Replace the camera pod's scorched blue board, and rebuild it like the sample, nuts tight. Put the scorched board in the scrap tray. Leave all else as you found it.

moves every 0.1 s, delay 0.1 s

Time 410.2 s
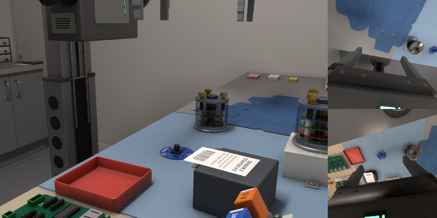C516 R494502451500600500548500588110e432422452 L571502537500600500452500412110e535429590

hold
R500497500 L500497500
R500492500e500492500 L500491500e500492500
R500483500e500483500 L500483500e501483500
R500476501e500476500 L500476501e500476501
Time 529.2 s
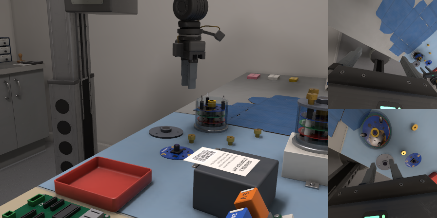C516 R521548478500600500534500406038e480454438 L590477583500600500482500402110e540404622

R525500509500492500500
R511500504
R503500501
hold
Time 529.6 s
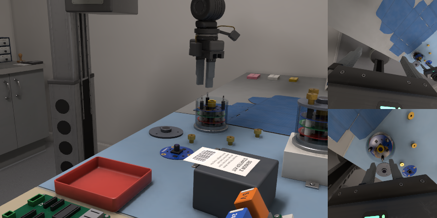C516 R530548481499600500544501410038e491453444 L590477583500600500482500402110e540404622

hold
R500505500500500500480
R500511501
R500518501
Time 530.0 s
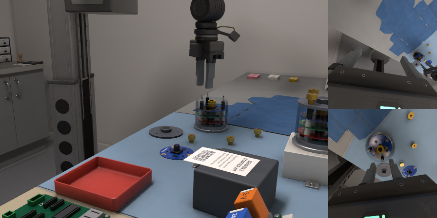C516 R530549481500600500543501410034e491453444 L590477583500600500482500402110e540404622

R499521500
R499522500500501499500
R500522501
R500519501
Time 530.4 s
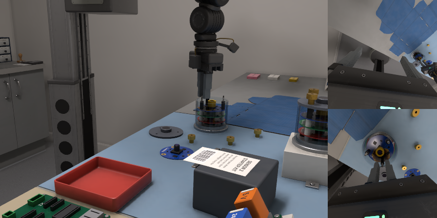C516 R530557481500600500543500410018e491458445 L590477583500600500482500402110e540404622

R500514500
R500508500
hold
hold
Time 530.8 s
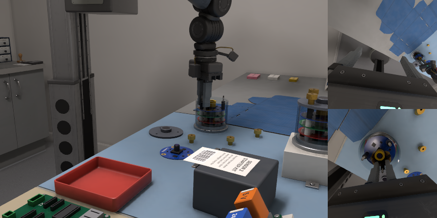C516 R530563481500600500543500410018e492462446 L590477583500600500482500402110e540404622

hold
R499500500500500500490
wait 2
R500499501
hold
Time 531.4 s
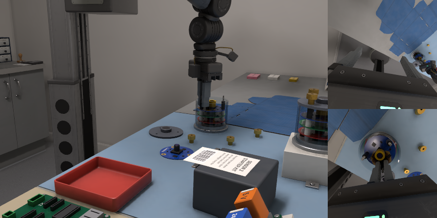C516 R530563481500600500543500410010e492462446 L590477583500600500482500402110e540404622

hold
R500497500
R500491500
R500485500
R500480500
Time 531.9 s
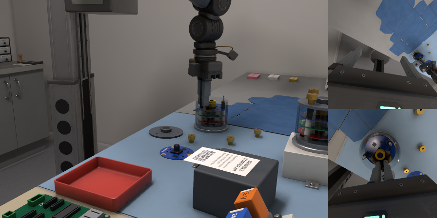C516 R530561481500600500543500410010e492461445 L590477583500600500482500402110e540404622

R500479500
R500479500
R504483495500504501500
R511489485500510501500
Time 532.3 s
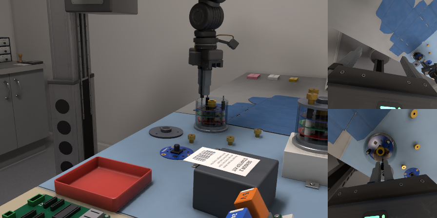C516 R530553481500600500543500410010e491457444 L590477583500600500482500402110e540404622

R519494472500516500500
R526498462500521500500
R530500455500524500500
R531501454499524500500e510498507
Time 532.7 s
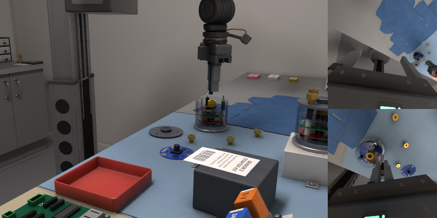C516 R537550471500600500523501403010e490455443 L590477583500600500482500402110e540404622

R531503455499525500500
R531507457499526500500
R526520462500528499500
R521534469499531499500
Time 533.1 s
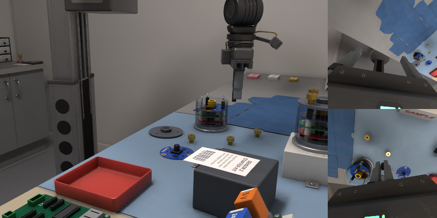C516 R549551453499600501488500401010e495456448 L590477583500600500482500402110e540404623

R514546478499530500500
R509550488499528500500
R504544495499521500500
R501532499499514499500
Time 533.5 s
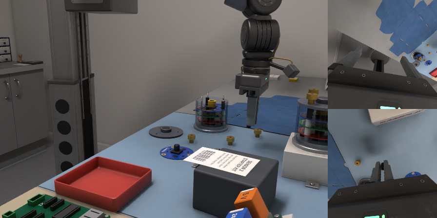C516 R556567443499600501449500414010e504469458 L590477582500600500482500402110e540404623

R501521500499507499500
R500514500
R500509501
hold
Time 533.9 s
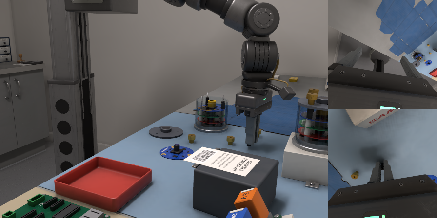C516 R556577442500600500438500422010e507478466 L590477583500600500482500402110e540404623

hold
hold
R500500500
Re500500498
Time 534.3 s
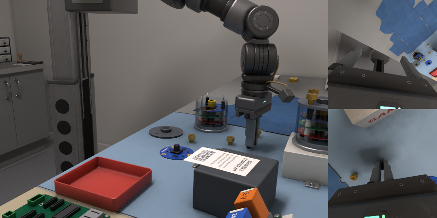C516 R556578442500600500438500422010e508479466 L590477583500600500482500402110e540404623

hold
hold
hold
R500500501500500500508
hold
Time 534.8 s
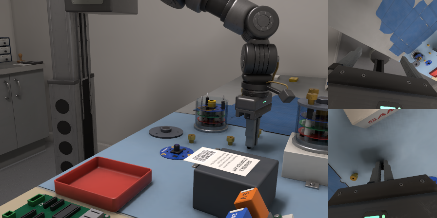C516 R556578442500600500438500422010e507479466 L590477582500600500482500402110e540404622

hold
hold
hold
hold
R500495500
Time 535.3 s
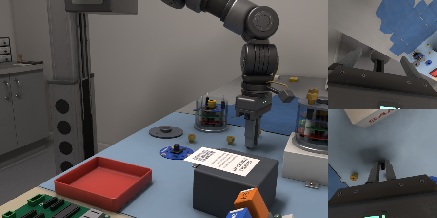C516 R556579442500600500438500422018e507479466 L590477583500600500482500402110e540404622

R500488500
R499474500500503500500
R498460502500507500500
R497449506500512500500
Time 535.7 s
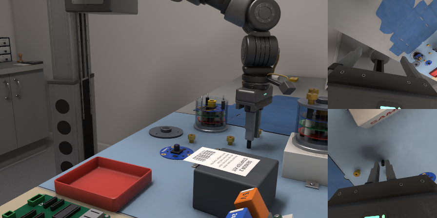C516 R556572443500600500436500423018e506475462 L590477583500600500482500402110e540404622

R494446512500515500500
R490451522500516500500e482470476
R485463534500517500500e482472480
R480478545501516501500e488474487
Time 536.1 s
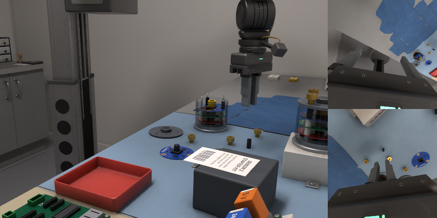C516 R554551449501600499421500438018e498462450 L590477582500600500482500402110e540404622

R476491551501515501500e492484492
R475498554501514501500e497495497
R475501554501513501500e499502500
R476501553501513501500e505498504
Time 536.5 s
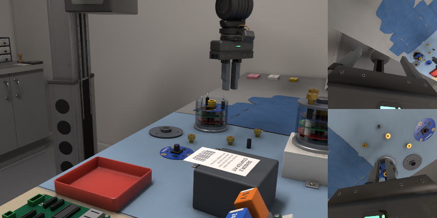C516 R545547469501600499410500456018e494455446 L590477583500600500482500402110e540404622

R477501551501513501500e509498507
R480501545500511501500e511501509
R486500532500508500500e511500509
R492501518e506497505
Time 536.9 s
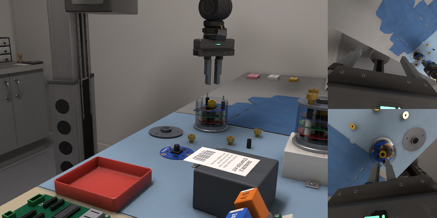C516 R536547489500600499404500471018e497455448 L590477583500600500482500402110e540404622

R496501507501502501500
hold
hold
hold
